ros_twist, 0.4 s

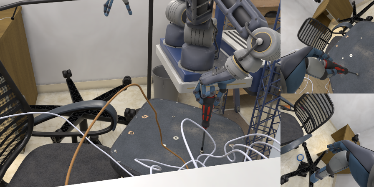R 521 8 951, 0 0 -100, 100 0 0, 81, tips 13 -10 103, 18 89 104, 3 90 105, -11 90 102. L 337 580 855, 4 -1 -100, -89 46 -5, 21, tips 12 -20 104, 19 -52 105, 5 -55 105, -8 -36 47. Camera 650 1224 1289, -16 -84 -51, -98 18 1

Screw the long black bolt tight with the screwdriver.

right_twist: {linear: {x: 0.000, y: 0.001, z: 0.000}, angular: {x: 0.00, y: 0.00, z: 0.00}}
right_gripper: {position: 0.081}
right_thumb: {thumb_x: 0.000, thumb_y: 0.000, thumb_z: 0.000}
right_index: {index_x: 0.000, index_y: 0.000, index_z: 0.000}
right_middle: {middle_x: 0.000, middle_y: 0.000, middle_z: 0.000}
right_ring: {ring_x: 0.000, ring_y: 0.000, ring_z: 0.000}
left_twist: {linear: {x: 0.001, y: 0.005, z: -0.001}, angular: {x: 0.02, y: 0.00, z: 2.20}}
left_gripper: {position: 0.006}
left_thumb: {thumb_x: 0.000, thumb_y: 0.000, thumb_z: 0.000}
left_index: {index_x: 0.000, index_y: 0.000, index_z: 0.000}
left_middle: {middle_x: 0.000, middle_y: 0.000, middle_z: 0.000}
left_ring: {ring_x: 0.000, ring_y: 0.000, ring_z: 0.000}
